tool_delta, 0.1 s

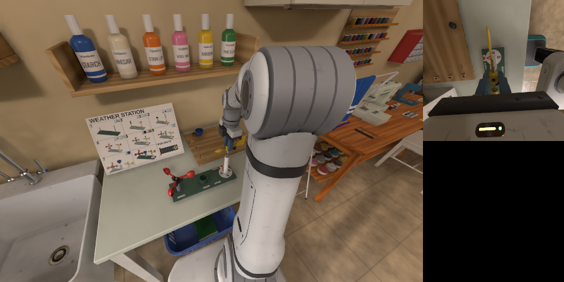R 75 463 506, -1 100 0, 40 0 -91, 21. Base. Camera 660, 0 65 76, 100 0 0

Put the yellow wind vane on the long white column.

R500500507500501500479 B500500500
